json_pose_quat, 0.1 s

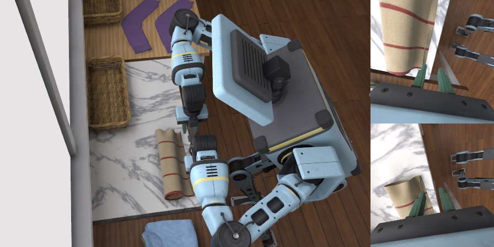R 386 -74 76, 0 0 -100, -100 -2 0, 34. L 384 128 70, 1 0 -100, -100 -2 -1, 28. Base. Camera 590 803 1389, -12 -56 -82, -99 14 4
{"right": {"position": [0.386, -0.074, 0.076], "rotation": [0.001, 0.715, -0.699, 0.000], "gripper": 0.034}, "left": {"position": [0.384, 0.128, 0.070], "rotation": [0.004, -0.715, 0.699, -0.001], "gripper": 0.028}, "base": [0.000, 0.000, 0.000]}

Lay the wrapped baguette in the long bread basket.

{"right": {"position": [0.396, -0.064, 0.101], "gripper": 0.052}, "left": {"position": [0.380, 0.141, 0.100], "rotation": [0.001, -0.715, 0.699, 0.002], "gripper": 0.038}}
